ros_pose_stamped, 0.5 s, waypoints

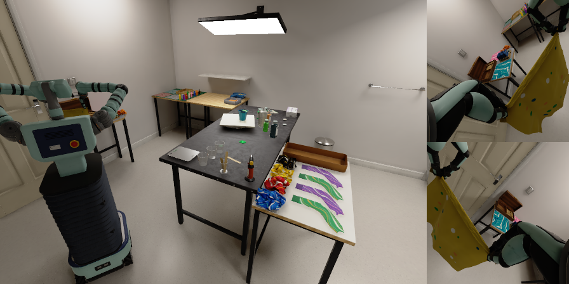R 510 -97 1132, 0 0 -100, 98 22 0, 0, tips 13 29 105, 18 40 105, 4 41 105. L 509 107 1131, 0 0 -100, -98 20 0, 0, tips 12 -32 105, 18 -41 105, 4 -39 106. Base. Camera -1389 -306 1615, 79 -41 -45, -46 -89 0
right_pose: {position: {x: 0.5096, y: -0.0967, z: 1.1318}, orientation: {x: 0.626, y: 0.779, z: 0.001, w: 0.000}}
right_gripper: {position: 0.0000}
right_thumb: {thumb_x: 0.0125, thumb_y: 0.0290, thumb_z: 0.1050}
right_index: {index_x: 0.0178, index_y: 0.0397, index_z: 0.1047}
right_middle: {middle_x: 0.0039, middle_y: 0.0407, middle_z: 0.1053}
left_pose: {position: {x: 0.5089, y: 0.1071, z: 1.1306}, orientation: {x: 0.634, y: -0.774, z: 0.000, w: 0.000}}
left_gripper: {position: 0.0000}
left_thumb: {thumb_x: 0.0123, thumb_y: -0.0323, thumb_z: 0.1050}
left_index: {index_x: 0.0180, index_y: -0.0414, index_z: 0.1052}
left_middle: {middle_x: 0.0036, middle_y: -0.0386, middle_z: 0.1057}
base: {forward: 0.0000, left: 0.0000, turn_left: 0.000}

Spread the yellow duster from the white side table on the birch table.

right_pose: {position: {x: 0.5099, y: -0.0980, z: 1.1316}, orientation: {x: 0.626, y: 0.780, z: 0.001, w: 0.000}}
right_gripper: {position: 0.0004}
right_thumb: {thumb_x: 0.0164, thumb_y: 0.0594, thumb_z: 0.0905}
right_index: {index_x: 0.0152, index_y: 0.0224, index_z: 0.0953}
right_middle: {middle_x: 0.0042, middle_y: 0.0311, middle_z: 0.0997}
left_pose: {position: {x: 0.5091, y: 0.1067, z: 1.1305}, orientation: {x: 0.633, y: -0.774, z: -0.001, w: 0.000}}
left_thumb: {thumb_x: 0.0159, thumb_y: -0.0617, thumb_z: 0.0903}
left_index: {index_x: 0.0155, index_y: -0.0235, index_z: 0.0958}
left_middle: {middle_x: 0.0049, middle_y: -0.0293, middle_z: 0.0992}
base: {forward: 0.1460, left: -0.0054, turn_left: -0.314}
